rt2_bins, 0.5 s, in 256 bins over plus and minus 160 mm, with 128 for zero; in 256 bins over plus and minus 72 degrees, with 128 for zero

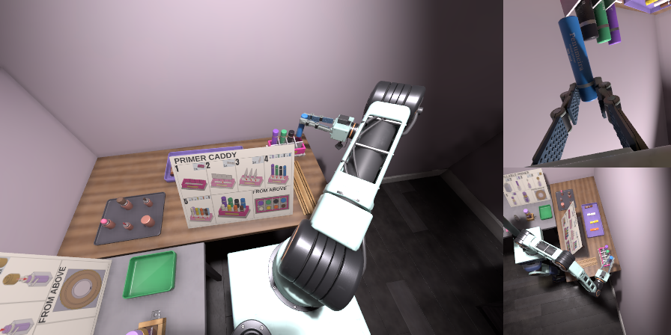R 596 -230 196, 65 75 -11, -75 66 0, 26. Base. Head -10 54. Camera -8 122 734, 58 -10 -81, -17 -98 0

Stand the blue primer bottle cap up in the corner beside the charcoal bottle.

0 128 128 121 127 128 128 255 128 128 128 128 128
